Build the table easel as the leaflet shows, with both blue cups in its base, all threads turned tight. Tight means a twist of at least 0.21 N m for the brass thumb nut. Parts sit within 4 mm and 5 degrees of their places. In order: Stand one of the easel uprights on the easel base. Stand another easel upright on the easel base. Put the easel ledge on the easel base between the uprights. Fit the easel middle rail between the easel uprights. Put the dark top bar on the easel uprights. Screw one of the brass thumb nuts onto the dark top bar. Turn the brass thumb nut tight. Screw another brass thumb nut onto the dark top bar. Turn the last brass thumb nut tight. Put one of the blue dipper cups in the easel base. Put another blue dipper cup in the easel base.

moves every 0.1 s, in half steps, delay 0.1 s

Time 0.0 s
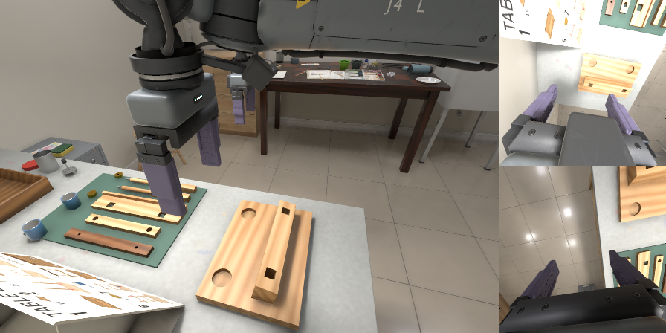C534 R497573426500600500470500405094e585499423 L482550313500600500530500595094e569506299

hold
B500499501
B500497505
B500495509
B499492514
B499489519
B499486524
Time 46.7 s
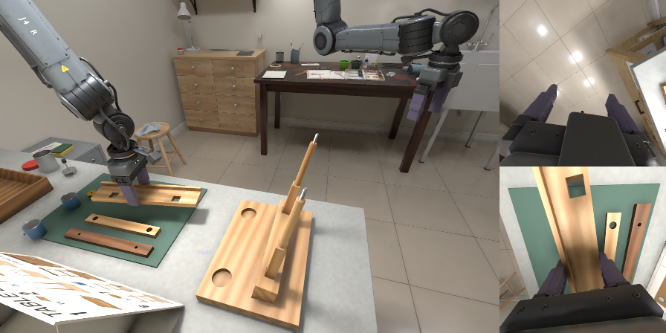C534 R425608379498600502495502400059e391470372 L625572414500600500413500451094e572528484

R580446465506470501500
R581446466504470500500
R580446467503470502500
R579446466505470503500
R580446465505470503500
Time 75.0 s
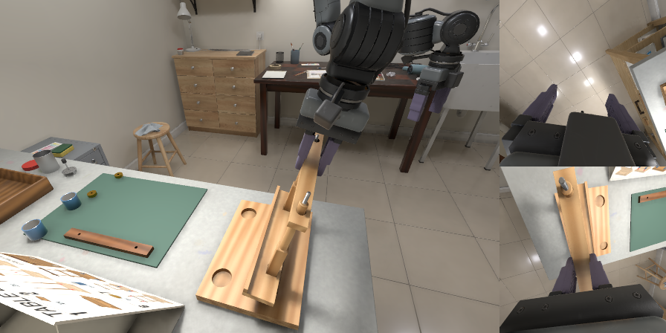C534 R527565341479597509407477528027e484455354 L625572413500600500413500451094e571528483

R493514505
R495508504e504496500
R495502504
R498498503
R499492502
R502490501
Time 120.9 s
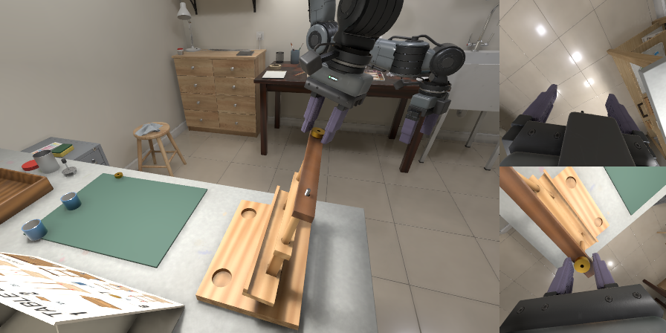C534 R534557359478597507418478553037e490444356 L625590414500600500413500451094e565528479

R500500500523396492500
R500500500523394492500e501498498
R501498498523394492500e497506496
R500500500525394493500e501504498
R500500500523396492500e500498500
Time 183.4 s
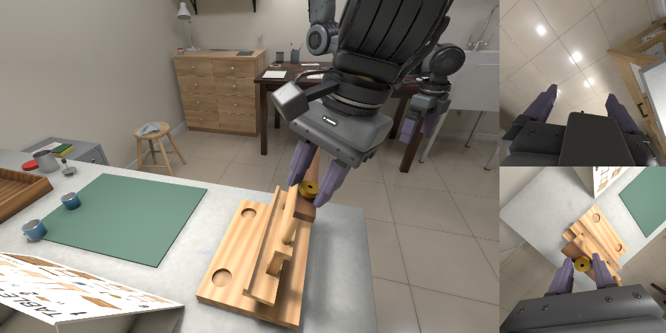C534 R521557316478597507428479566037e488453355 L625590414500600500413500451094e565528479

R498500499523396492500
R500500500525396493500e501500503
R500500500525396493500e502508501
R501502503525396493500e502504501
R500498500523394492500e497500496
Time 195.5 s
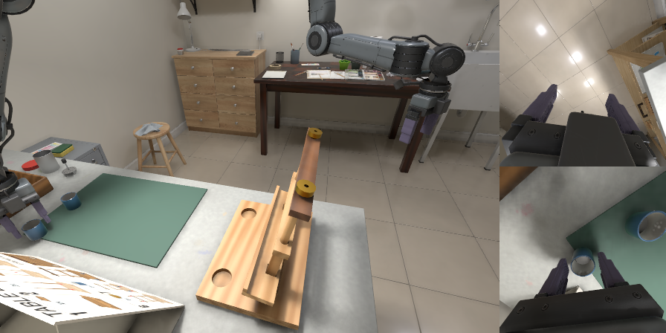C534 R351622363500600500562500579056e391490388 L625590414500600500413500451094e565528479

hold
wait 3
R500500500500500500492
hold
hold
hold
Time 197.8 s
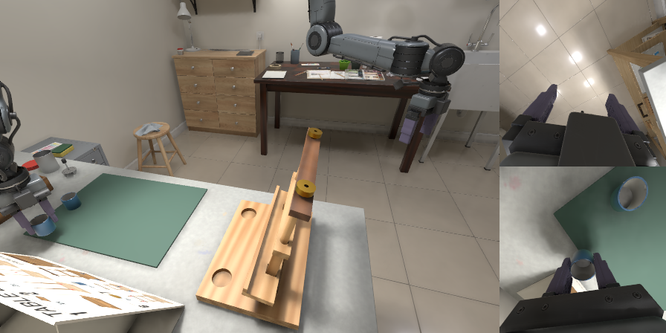C534 R367615358500600499560501580041e387474380 L625590414500600500413500451094e565528479

R598496473500496500500e519490474
R599496471500496500500
R598498473500496500500
R601498472500496500500
R601496472500496500500
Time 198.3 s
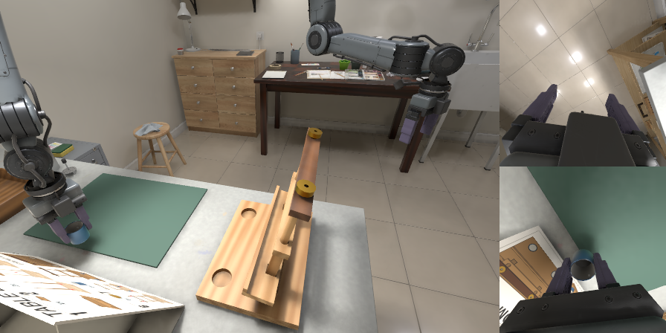C534 R397614350500600500556500583041e393472372 L625590414500600500413500451094e565527479

R598496473500496500500
R598496473501496498500
R598496473500496500500e544510470
R599496471500496500500
R602498470500496500500
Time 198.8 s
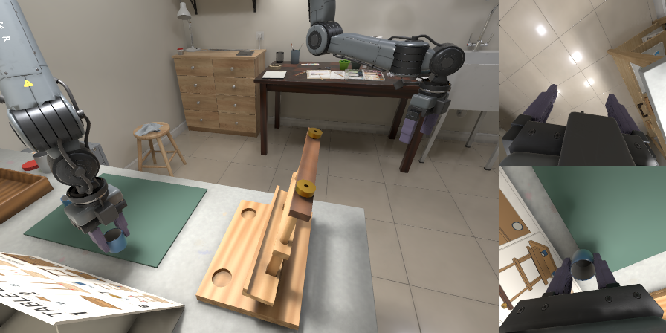C534 R425613342500600499553500585041e404475365 L625590414500600500413500451094e565528479

R598498473502496501500
R599496471500496500500
R599496471500494500500
R598496473
R600496474500496500500e575514480
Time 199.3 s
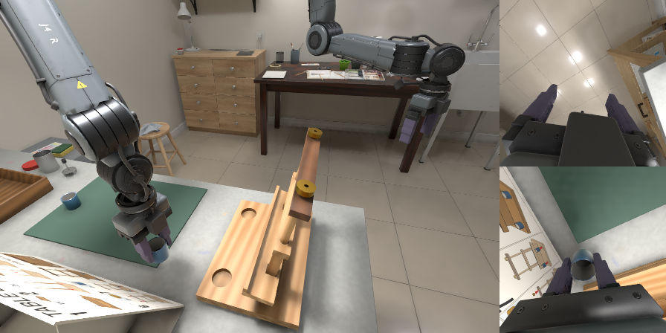C534 R450612334500600500549500587041e417480360 L625590414500600500413500451094e565528479

R598496473500496500500e582514482
R598496473500496500500
R590500475500496500500
R567512483
R541522489497498501500
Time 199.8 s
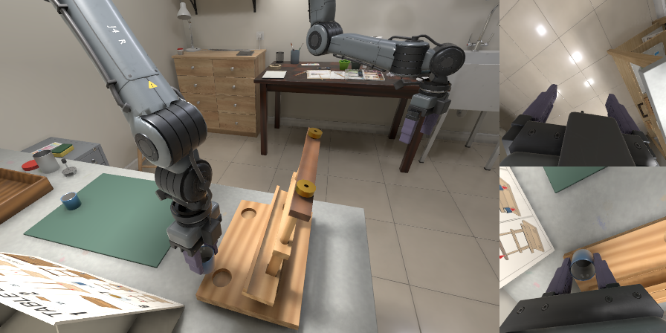C534 R479612326500600500546499589041e443486356 L625590414500600500413500451094e565528479

R516524495
R503518499
R498510499
hold
R500500500
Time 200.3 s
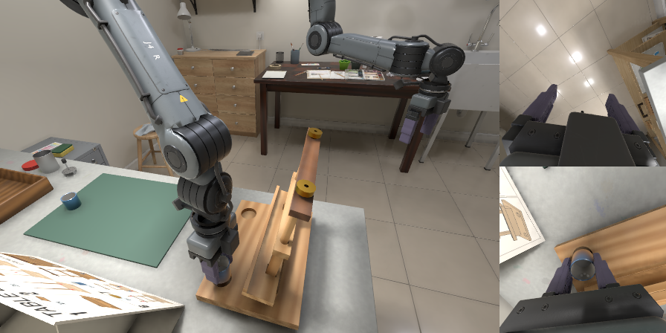C534 R482617325500600499545501589041e448489358 L625590414500600500413500451094e565528479

hold
hold
R500502500503500499500
R500506500
R500512500
R500514500
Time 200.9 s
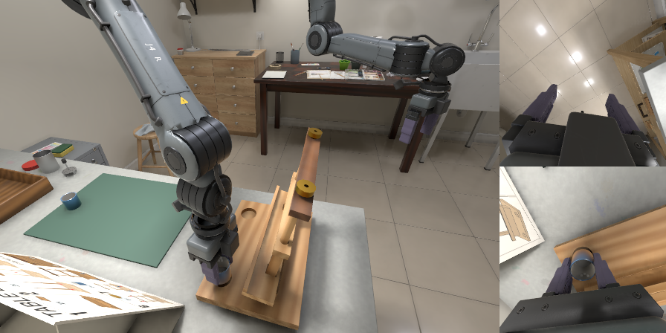C534 R482618325500600501545499589041e449491359 L625590414500600500413500451094e565528479

R502514501
R500514500
R500514500
R500512500
R500508500
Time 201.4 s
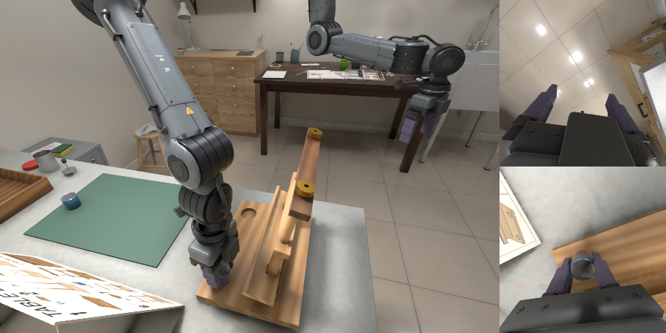C534 R482622325500600501545499589041e453494361 L625590414500600500413500451094e565528479

R500504500
R500506500
hold
hold
R500506500500500500516
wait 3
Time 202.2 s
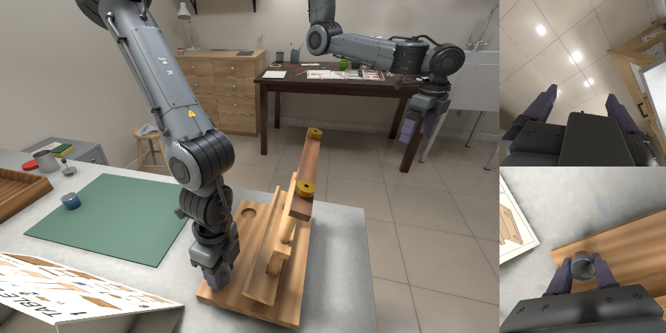C534 R482622325500600501545499589041e453494362 L625590414500600500413500451094e565528479

R500504500
hold
R498494499
R500486500
R500470500
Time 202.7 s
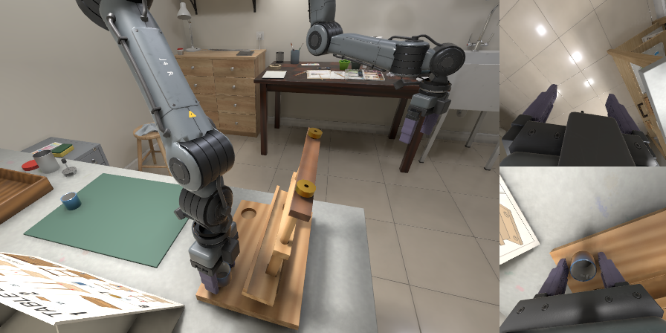C534 R482621325500600501545499589057e452493361 L625590414500600500413500451094e565528479

R497452501
R484450507e447454472
R465458517500502500500e437456478
R441472531
R422484541500502500500
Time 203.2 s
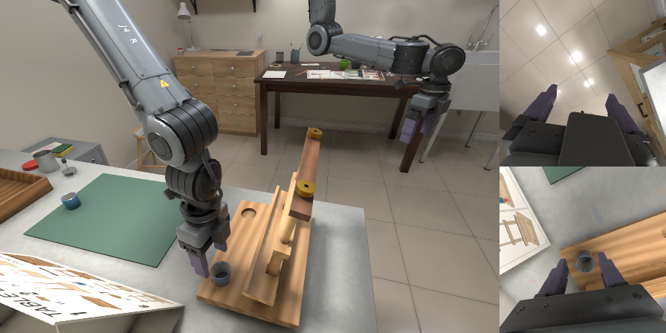C534 R477610328500600500546500589057e440484356 L625590414500600500413500451094e565528479

R412492547501504498500
R411496548501504498500
R411496548502504501500
R410496550502504501500e428474522
R409494547500504500500e432472523
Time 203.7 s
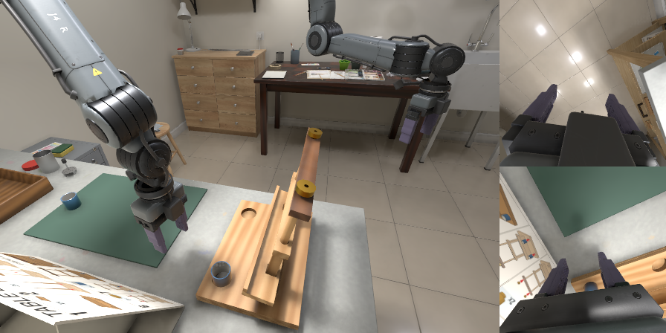C534 R450608343500600500549500587057e412476360 L625590414500600500413500451094e565528479

R409494547500504500500e430472530
R409494547500504500500e437476531
R409494547500504500500
R409494547500504500500
R408496549500504500500
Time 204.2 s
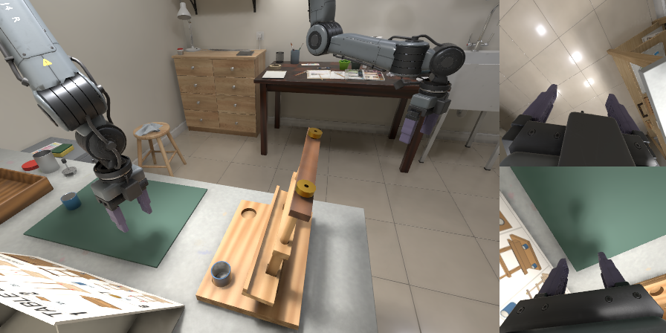C534 R424606356500600500553500585057e394469369 L625590414500600500413500451094e565528479

R411494548
R412494547500504500500
R409494547
R408494549500504500500
R411494548
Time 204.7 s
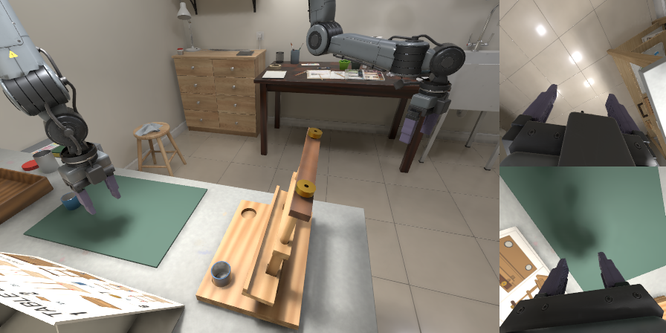C534 R399605370500600500556500583057e382462379 L625590414500600500413500451094e565528479

R410496546500504500500
R409494547500504500500
R408494549500504500500
R409494547500504500500
R411494548500504500500
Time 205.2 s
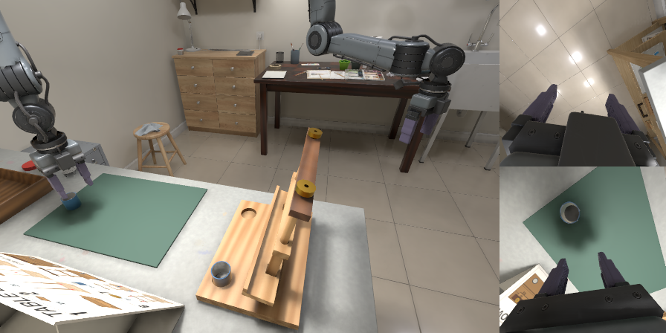C534 R374603383500600500559500581057e377458385 L625590414500600500413500451094e565528479

R421502543500504500500
R437516534
R460528521500502500500e507536504
R483534509e505540507
R498526503e505530503
